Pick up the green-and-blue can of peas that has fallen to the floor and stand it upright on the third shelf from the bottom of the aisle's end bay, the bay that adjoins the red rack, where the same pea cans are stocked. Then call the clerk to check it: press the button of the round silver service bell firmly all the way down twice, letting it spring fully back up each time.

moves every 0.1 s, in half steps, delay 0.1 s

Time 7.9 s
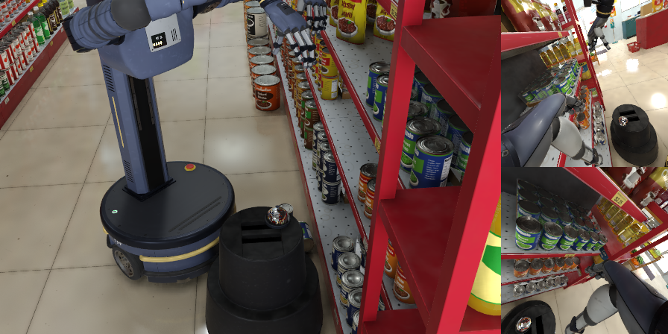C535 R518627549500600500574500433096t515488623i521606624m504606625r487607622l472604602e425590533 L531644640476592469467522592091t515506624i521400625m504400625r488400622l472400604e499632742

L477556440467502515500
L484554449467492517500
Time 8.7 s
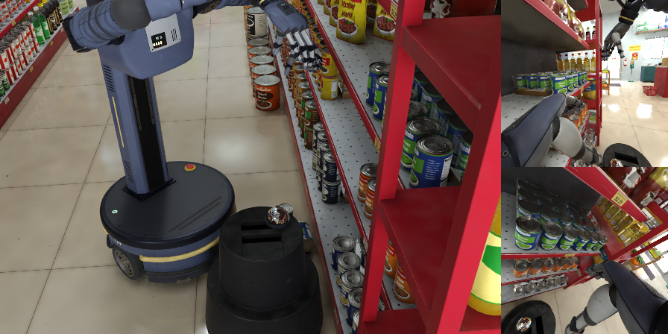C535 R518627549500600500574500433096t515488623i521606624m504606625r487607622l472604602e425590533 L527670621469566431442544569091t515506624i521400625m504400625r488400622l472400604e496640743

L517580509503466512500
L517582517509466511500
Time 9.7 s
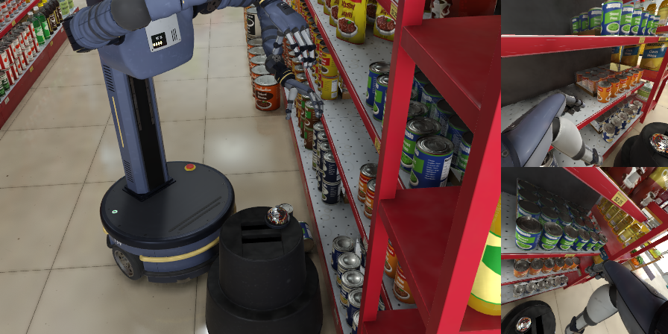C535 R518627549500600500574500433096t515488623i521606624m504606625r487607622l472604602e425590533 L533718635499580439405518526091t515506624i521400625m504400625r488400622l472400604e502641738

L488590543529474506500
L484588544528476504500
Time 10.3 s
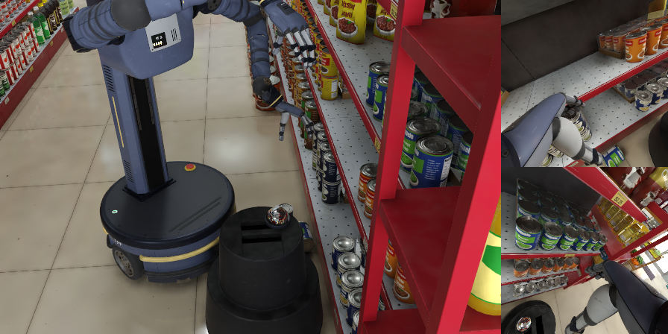C535 R518627549500600500574500433096t515488623i521606624m504606625r487607622l472604602e425590533 L528748651509595470401510503091t515506624i521400625m504400625r488400622l472400604e493661735

L481572532531482491500
L488562521531482485500
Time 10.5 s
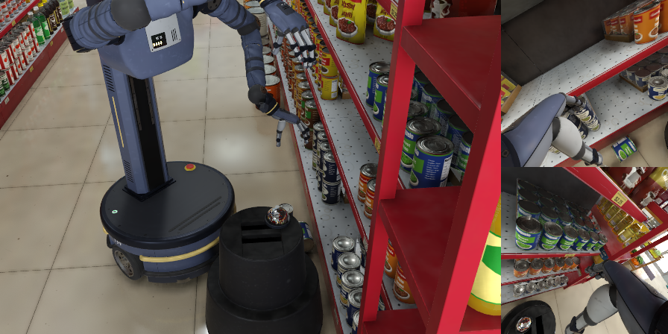C535 R518627549500600500574500433096t515488623i521606624m504606625r487607622l472604602e425590533 L525757656512598482401512498091t515506624i521400625m504400625r488400622l472400604e488669733

L495550506528484479500
L498540496524486476500
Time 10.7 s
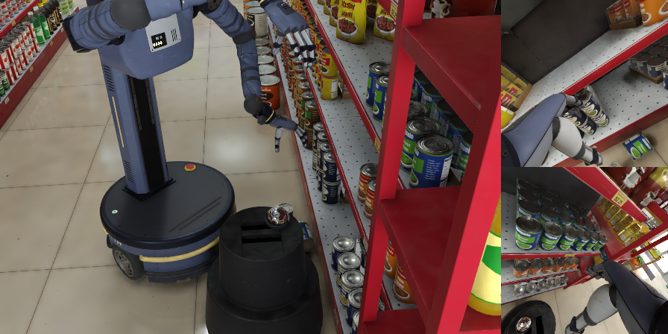C535 R518627549500600500574500433096t515488623i521606624m504606625r487607622l472604602e425590533 L524764658519598494402518493091t515506624i521400625m504400625r488400622l472400604e483676729

L501530492522490476500
L503524490518492478500
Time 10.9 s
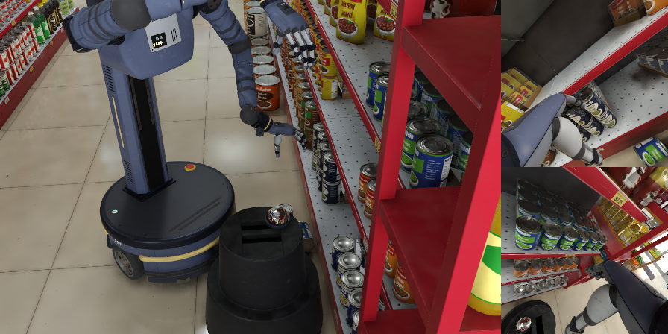C535 R518627549500600500574500433096t515488623i521606624m504606625r487607622l472604602e425590533 L524768658528596504405528490091t515506624i521400625m504400625r488400622l472400604e478684723

L503516492513494485500
hold
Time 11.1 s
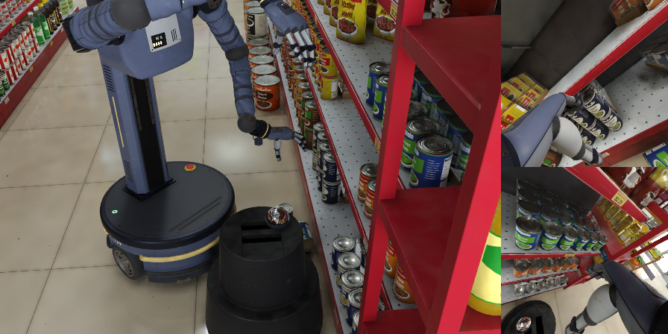C535 R518627549500600500574500433096t515488623i521606624m504606625r487607622l472604602e425590533 L525770657535593511407536490091t515506624i521400625m504400625r488400622l472400604e476689717

hold
hold
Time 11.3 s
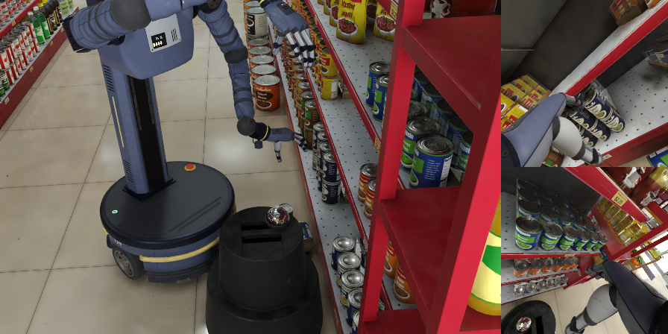C535 R518627549500600500574500433096t515488623i521606624m504606625r487607622l472604602e425590533 L525770657536592513408538490091t515506624i521400625m504400625r488400622l472400604e475690715

R500502500 L500502500
R500510500e500510500 L500510500e502508500
R500520500e500520500 L500520500e502520500
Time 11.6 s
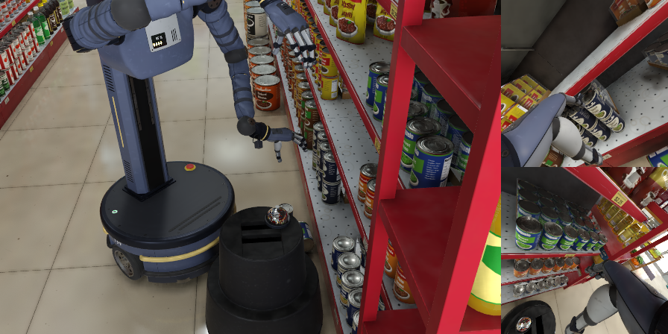C535 R518627549500600500574500433096t515488623i521606624m504606625r487607622l472604602e425590533 L525770657536592512408537490091t515506624i521400625m504400625r488400622l472400604e475690715

R500528500e500528500 L500528500e500530500
R500534500e500536500 L500534500e500536500
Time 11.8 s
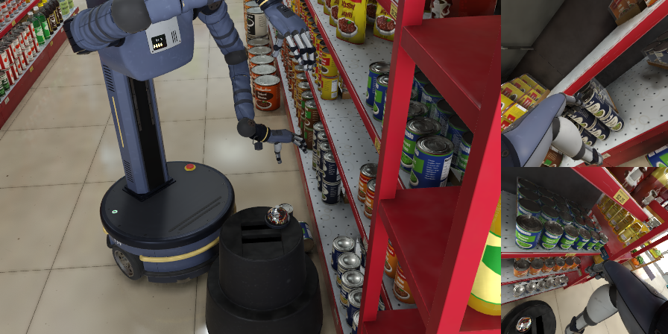C535 R518630549500600500574500433096t515488623i521606624m504606625r487607622l472604602e425592533 L525773657536592512408537490091t515506624i521400625m504400625r488400622l472400604e475692715

R498542500e500542498 L498544500e500542498
R500552500e500546498 L500552500e497544494
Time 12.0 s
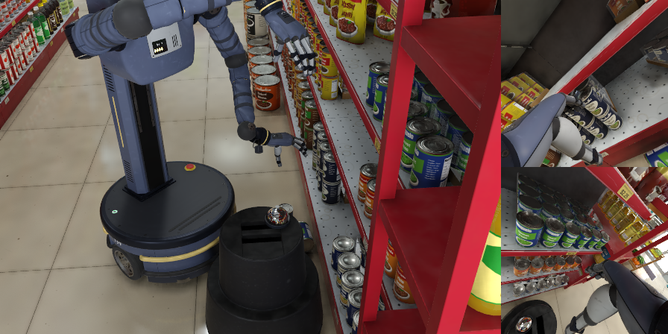C535 R518632549500600500574500433096t515488623i521606624m504606625r487607622l472604602e425596533 L526775657536592512408537490091t515506624i521400625m504400625r488400622l472400604e475696715

R500548500e500542498 L500546500e498542496
R500540500e500538500 L500538500e500540500
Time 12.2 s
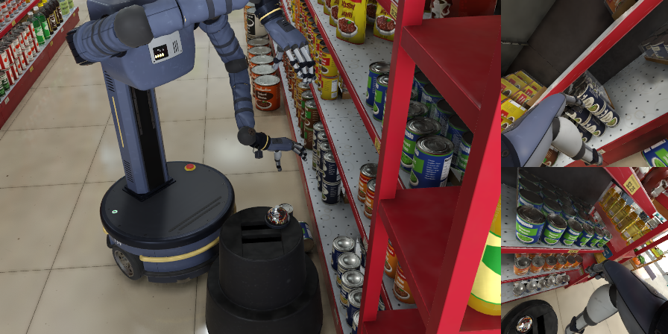C535 R518638549500600500574500433096t515488623i521606624m504606625r487607622l472604602e425601533 L525781657536592512408537490091t515506624i521400625m504400625r488400622l472400604e475701714

R498540500e500540500 L500540502e500540500
R500538500e500540500 L500540500e500540500
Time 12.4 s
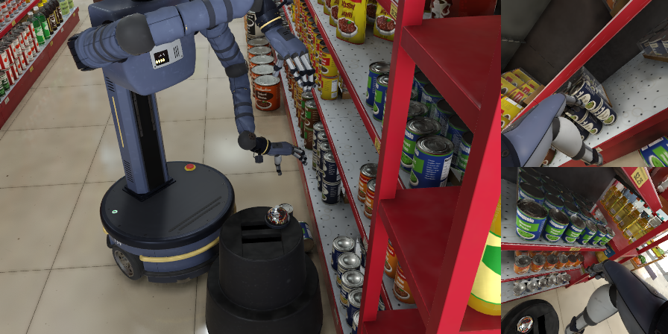C535 R518644549500600500574500433096t515488623i521606624m504606625r487607622l472604602e425605533 L525787657536592512408537490091t515506624i521400625m504400625r488400622l472400604e475705714

R500538498e500540500 L498540500e500540500
R500538500e500540500 L498538500e500540500
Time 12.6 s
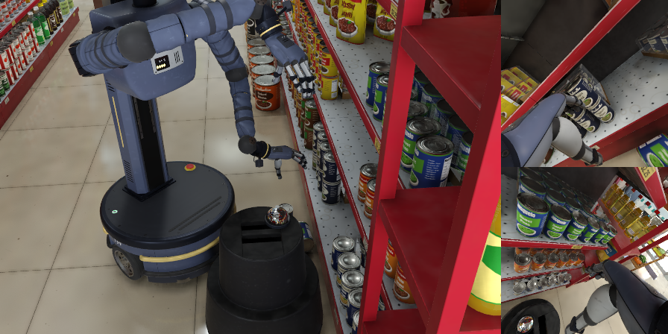C535 R518648549500600500574500433096t515488623i521606624m504606625r487607622l472604602e425610533 L526791657536592512408537490091t515506624i521400625m504400625r488400622l472400604e474710714

R500540500e500540500 L500538500e500540500
R500540500e500540500 L502538500e502540500
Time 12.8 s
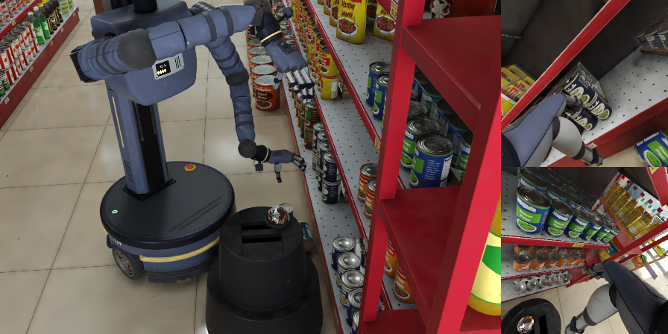C535 R518653549500600500574500433096t515488623i521606624m504606625r487607622l472604602e425614533 L525796657536592512408537490091t515506624i521400625m504400625r488400622l472400604e474714714

R500540500e500540500 L500540500e500540500
R500538500e500540500 L500540500e500540500
